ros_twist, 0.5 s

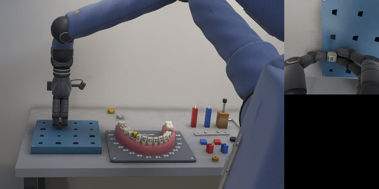R 799 -573 828, 1 0 -100, -43 90 -1, 29, tips 0 -27 159, 15 25 160, -15 25 160. Base. Camera 94 777 1420, 27 -92 -30, -95 -31 7

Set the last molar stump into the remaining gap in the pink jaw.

twist: {linear: {x: -0.001, y: 0.000, z: 0.001}, angular: {x: 0.00, y: 0.00, z: 0.00}}
gripper: {position: 0.022}
thumb: {thumb_x: 0.000, thumb_y: 0.004, thumb_z: 0.000}
index: {index_x: 0.000, index_y: -0.017, index_z: 0.000}
middle: {middle_x: 0.000, middle_y: -0.003, middle_z: -0.001}
cmd_vel: {linear: {x: 0.000, y: 0.000}, angular: {z: 0.000}}
